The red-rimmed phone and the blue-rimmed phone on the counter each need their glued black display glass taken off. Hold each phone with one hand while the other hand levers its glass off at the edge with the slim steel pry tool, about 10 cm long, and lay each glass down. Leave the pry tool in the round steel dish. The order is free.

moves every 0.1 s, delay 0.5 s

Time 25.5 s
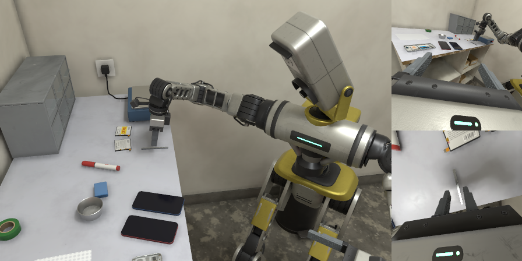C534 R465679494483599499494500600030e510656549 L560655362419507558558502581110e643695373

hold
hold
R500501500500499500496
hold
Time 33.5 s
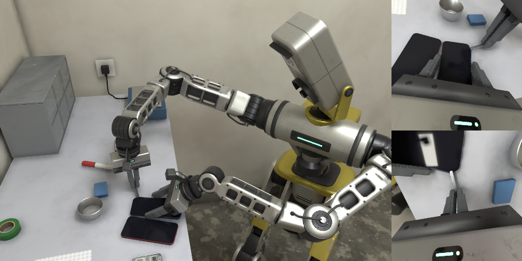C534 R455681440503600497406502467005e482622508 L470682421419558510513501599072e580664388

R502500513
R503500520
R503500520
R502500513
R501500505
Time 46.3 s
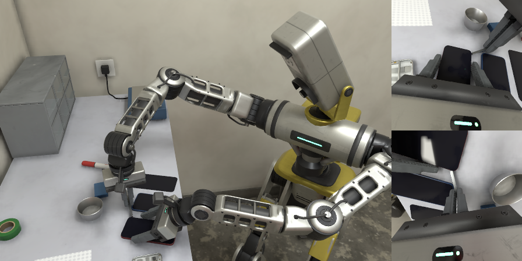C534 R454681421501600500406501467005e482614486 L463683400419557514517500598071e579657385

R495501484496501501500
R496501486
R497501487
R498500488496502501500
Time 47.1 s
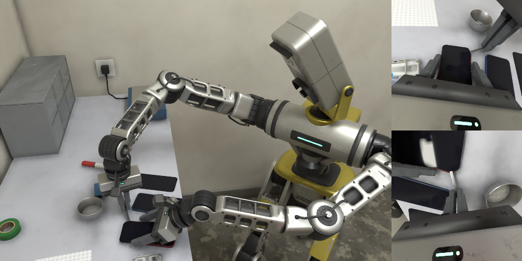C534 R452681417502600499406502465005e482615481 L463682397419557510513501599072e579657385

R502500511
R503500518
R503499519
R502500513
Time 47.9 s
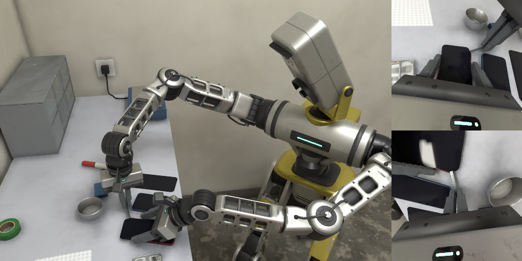C534 R453681423501600495406499467005e482614490 L463683401419557515519500598072e579657385

hold
hold
hold
R497500500 L506500499
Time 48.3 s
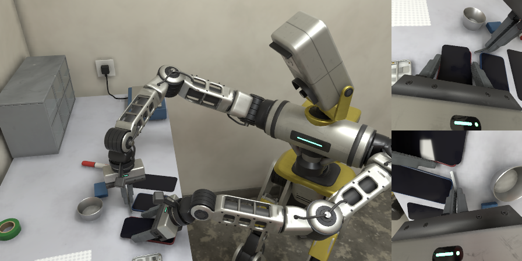C534 R453681424501600495406500467005e482614491 L463683401419557515519500598072e579657385

R492500500 L517500497
R489500500 L527500494
R488500500501500500500 L532499494
R488500498 L532499495
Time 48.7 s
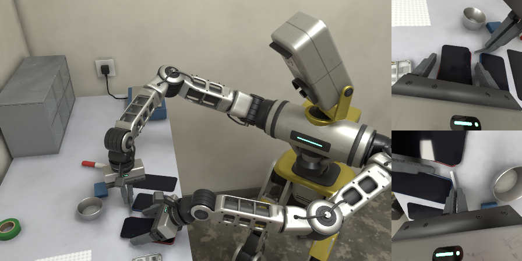C534 R453681424501600495406500467005e482614491 L463683401419557515519500598091e579657385

R489500495 L528500495
R492500492 L520500497500500500496
R495500490 L509500499
R497500488 L502500500500500500485
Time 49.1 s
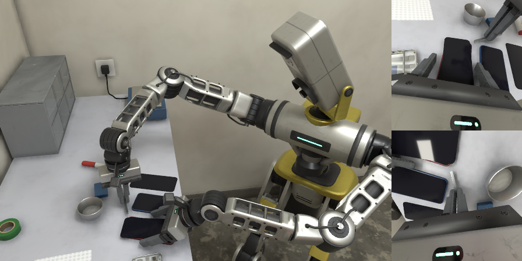C534 R449681424502600496406500467005e482615489 L473682399419557515518500598091e588660376

R497500487
R500500488 L500500500500500499520
R504500490
R507500493e500501498 L500494500
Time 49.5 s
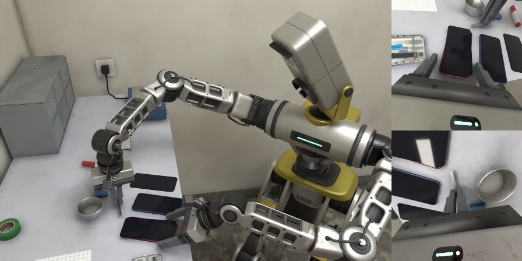C534 R445681421502600496406500467005e482615484 L482682398419557515518500598087e595663370

R510500496e499501502 L500482500
R511500498 L505473501
R512499498 L512471503
R512500498 L524473503
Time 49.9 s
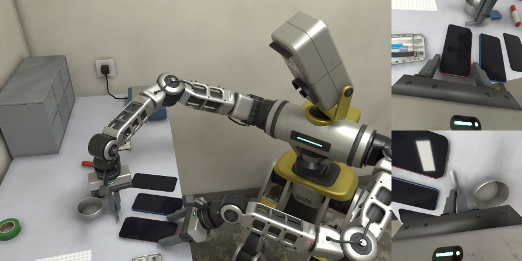C534 R446681416501600496406500467005e482616479 L482682398420557515518500598092e595662370

R511500498 L536475506
R511500498 L544476508
R511500498 L547476509
R509500499 L542479508
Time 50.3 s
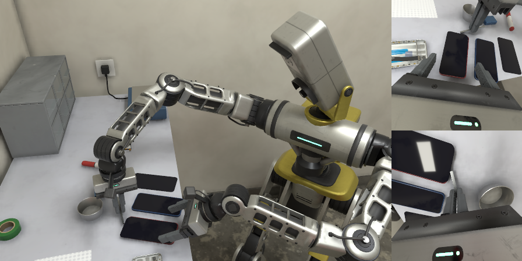C534 R450681415501600496406500467005e482615480 L484673398419557515518500598092e595658368

L533484506
L520490504
L509496502
hold
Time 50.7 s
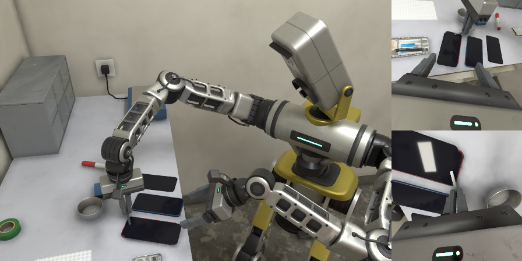C534 R455681414501600496406500467005e482614481 L504661402419557515518500598092e605655360

hold
hold
R496491504
R491482508500503500500
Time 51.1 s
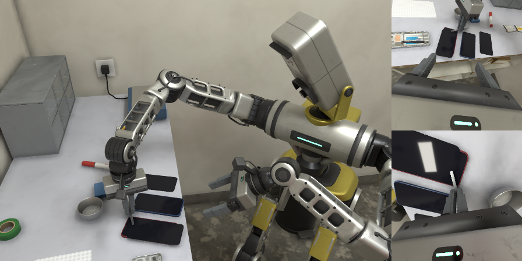C534 R456681414501600496406500467005e483614481 L512657403419557515518500598092e610654357

R489479509497511502500 L500500500
R488482508493519504500
R489485507489525504500
R490488505488528504500
R491490504488528504500e501500526
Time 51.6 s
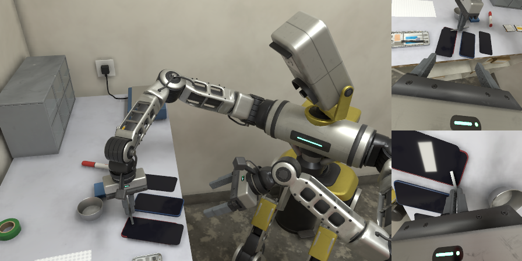C534 R454679415501600496406500467005e483612483 L511657403419557515518500598092e610654357

R492491504488528505500e502501526
R492491504488529505500e503500523
R492491504488529505500
R491491505487528504500
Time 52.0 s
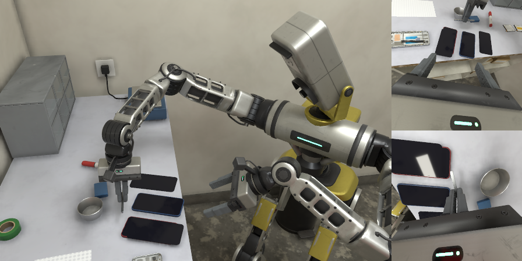C534 R450671418494599485400493497005e484610493 L511657403419557515518500598092e610654357

R491490506487528504500
R491490506488528504500
R492491505489527504500
R493494505491522504500
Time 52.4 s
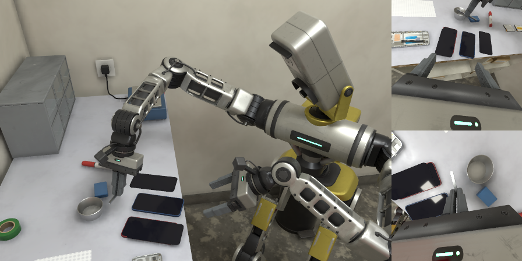C534 R446667420475593473411489545005e485610502 L511657403419557515518500598092e610654357

R495495503493515503500
R498497502496508501500
R499499501499503500500
hold
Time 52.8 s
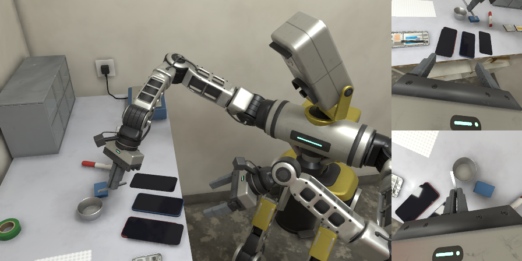C534 R442663422460586470433495574005e486609508 L511657403419557515518500598092e610654357

hold
R491502494e497502492
R480504488
R470507483
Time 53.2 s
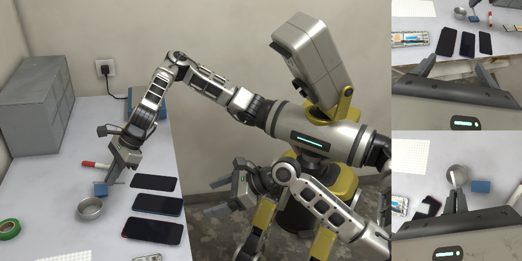C534 R441661424451582471449500586005e487608508 L511657403419557515518500598092e610654357

R466508480
R468509481
R474511484
R484515490
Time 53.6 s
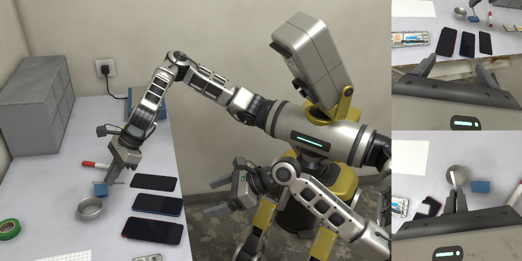C534 R438662422451583471449500586005e486608505 L512657403419557515518500598092e610654357

R492519495
R496519499
R499517500
R500513500
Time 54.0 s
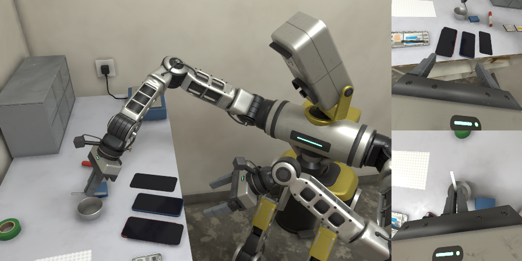C534 R425666414452583472449500586005e484609492 L511657403419557515518500598092e610654357

R500509500
hold
R501501500500500500511
hold
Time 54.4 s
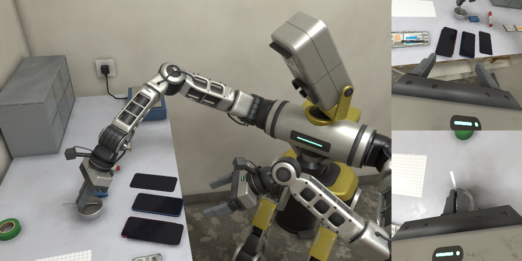C534 R421673412451583471449500586005e483612489 L511657403419557515518500598092e610654357

R500500501
hold
hold
hold
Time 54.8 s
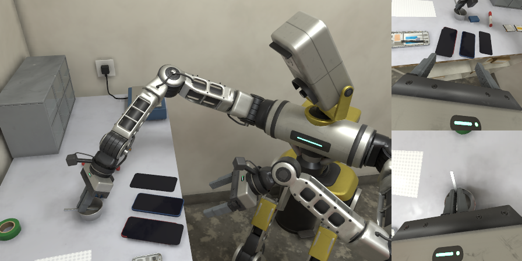C534 R421677412451583471449500586008e482613489 L511657403419557515518500598092e610654357

R502489501
R504478502e502495507
R507471502500501500500e503492508
R511472501500502499512
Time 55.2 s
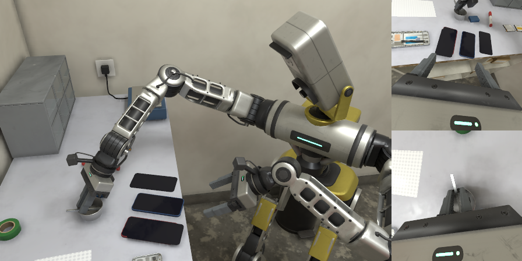C534 R421677412451582471449500586016e482613489 L511657403419557515518500598092e610654357

R520478498501505497500
R530486494501509494517
R540493490502513492500
R547497488502515491517
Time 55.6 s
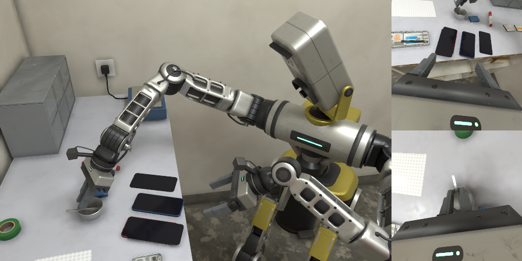C534 R423669413451582471449500586016e483611491 L511657403419557515518500598092e610654357

R551499487502516490500e509487480
R551500487502516490525e505495481
R551500487502516490500e504498480
R551500487502516490514e504500479
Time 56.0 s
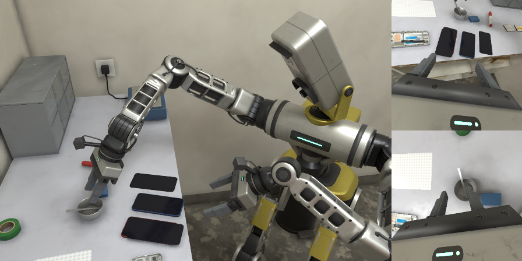C534 R435662411454586478460502592045e486604489 L511657403419557515518500598092e610654357

R552502487502516490500e505499477
R552505487502515490500e505500477
R551508487502515490500e501509477
R548512487502514491500e493524479
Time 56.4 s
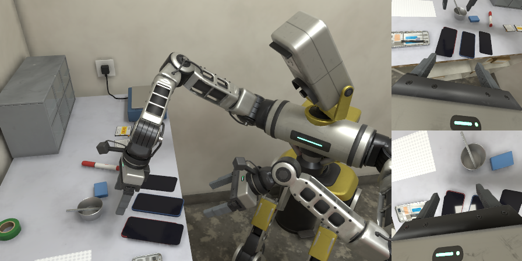C534 R457662405463593490483504599087e489600481 L511657403420557515518500598092e610654357

R536514490501511493500e490528482
R524512493500507496500e491526488
R513507497500503498500e495516493
R504503499
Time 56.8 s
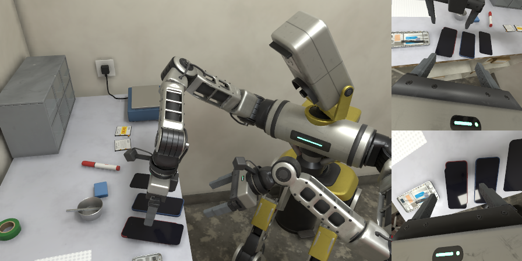C534 R479663399476597500507502600100e491601471 L512657403419557515518500598092e610654357

hold
hold
R500511500500500500494
R500520499500500500488
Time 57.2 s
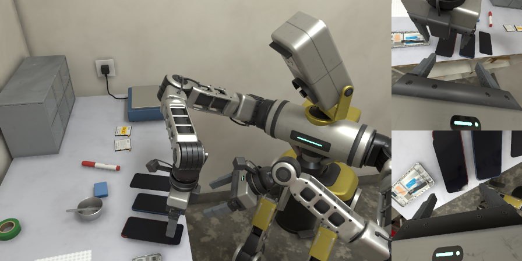C534 R491668396483598504518500598100e487611465 L511657403420557515518500598092e610654357

R499525499
R499523499500499500500
R500520500
R500516500
R500511500
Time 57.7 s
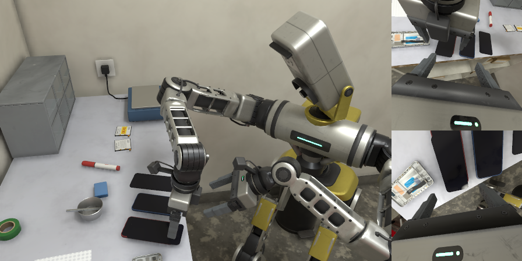C534 R491671396483598504518500598089e487613465 L512657403419557515518500598092e610654357

R500506500
R500503500
hold
hold
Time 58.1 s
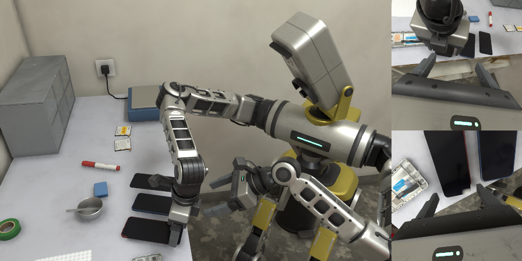C534 R490680396483598504517499598088e486616464 L511657403419557515518500598092e610654357

R500500500500500500492
hold
R500500500500500500483
hold
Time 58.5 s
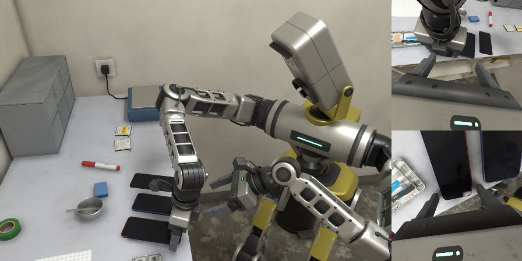C534 R490683396483598503517500598088e486616463 L511657403419557515518500598092e610654357

hold
hold
hold
R500500500500500500490
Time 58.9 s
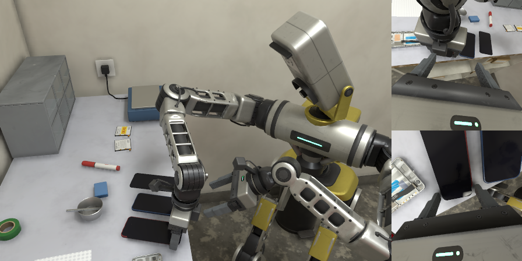C534 R490683396483598503517500598069e486616463 L511657403419557515518500598092e610654357

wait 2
R500489501
R499480503
R498480510
R496487520e497489521
R493494533500501499500e495489533
R492498544e493493543
R491500550e494494549
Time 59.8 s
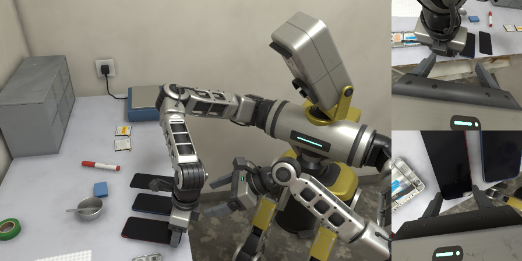C534 R490680396483598503517500598069e486614465 L511657403419557515518500598092e610654357

R491500552
R491500552
R490501553501501499500
R490500553
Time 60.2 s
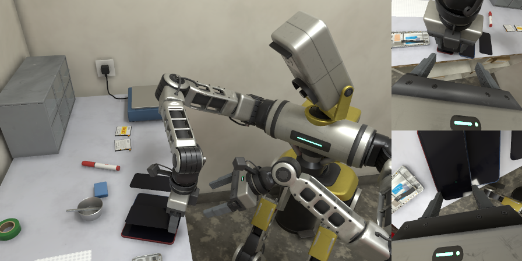C534 R488675409483599503518500598069e484610478 L512657403419557515518500598092e610654357

R490500553
R490500553501501500500
R490500553
R490500551501501500500
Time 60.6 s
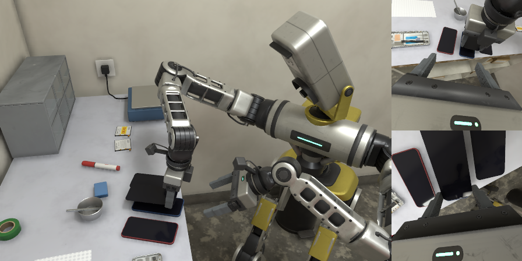C534 R485675429484599503518500598069e483613501 L511657403419557515518500598092e610654357

R491501547
R492504538501501500500e517544526
R494509528
R496514516
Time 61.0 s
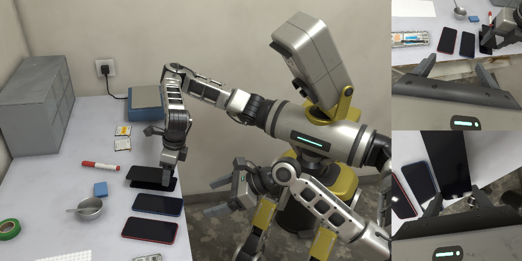C534 R481676451485599503520500598069e486629524 L511657403419557515518500598092e610654357

R498517506
R500514502
R500509500
hold
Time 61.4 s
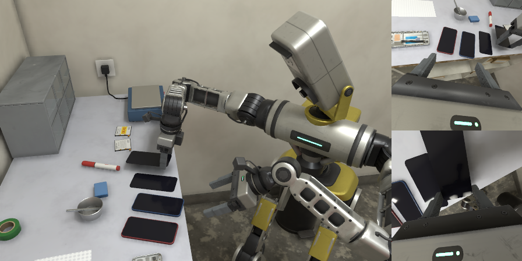C534 R478677469485599503520500598069e494649536 L511657403419557515518500598092e610654357

R500501500500500500510
hold
hold
hold
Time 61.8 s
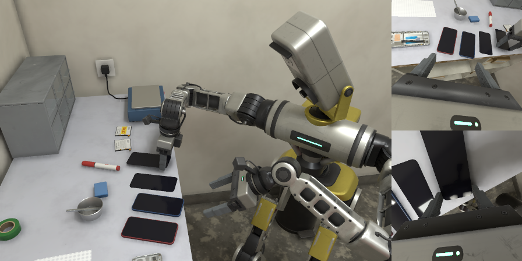C534 R477683472485599504521499598069e496652537 L511657403419557515518500598092e610654357

hold
hold
R498486500500500503500
R495471501501499507506
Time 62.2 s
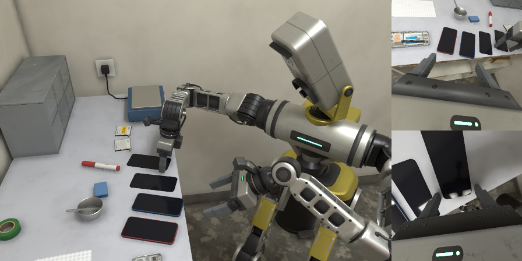C534 R477683472485599504521500598079e496652537 L511657403419557515518500598092e610654357

R487464502502496511500
R479465503502493515507e496487498
R474467504502491517500e499487500
R474471504502491516500e501493503
R478477503502493513500
R485484502501495510500
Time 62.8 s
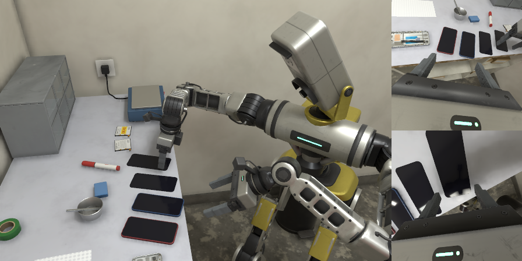C534 R475676472478598504519500598085e494649536 L511657403419557515518500598092e610654357

R492490501
R498497501500499502503
R500500500
hold
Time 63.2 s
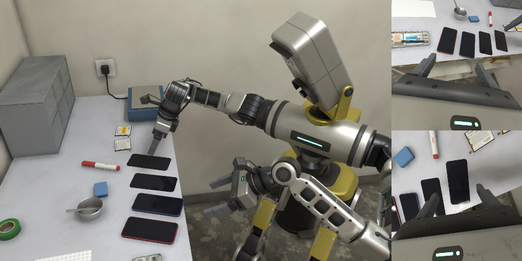C534 R464661474455589503506500600088e494646536 L511657403419557515518500598092e610653357

hold
R500500500500500500503
R500500500500500500503
hold
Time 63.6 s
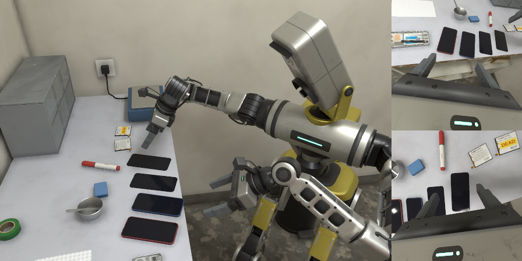C534 R462659474450587502503500600088e494646536 L511657403419557515518500598092e610654357

hold
hold
hold
hold
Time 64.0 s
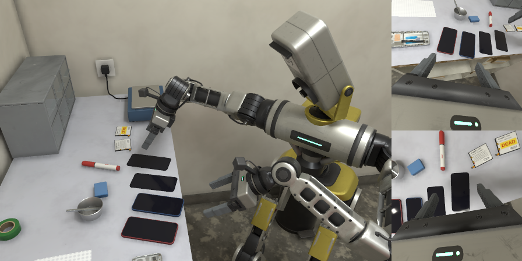C534 R462659474450587502503500600091e494646536 L511657403419557515518500598092e610654357

hold
hold
hold
hold
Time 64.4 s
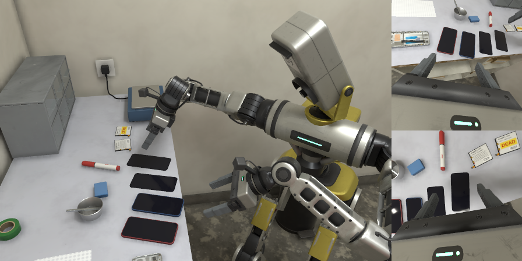C534 R462659474450587502503500600091e494646536 L511657403419557515518500598092e610654357

hold
hold
hold
hold
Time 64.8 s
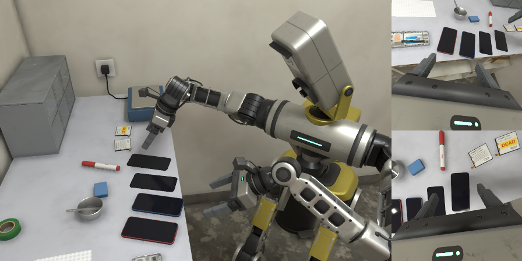C534 R462659474450587502503500600091e494646536 L511657403419557515518500598092e610654357

done
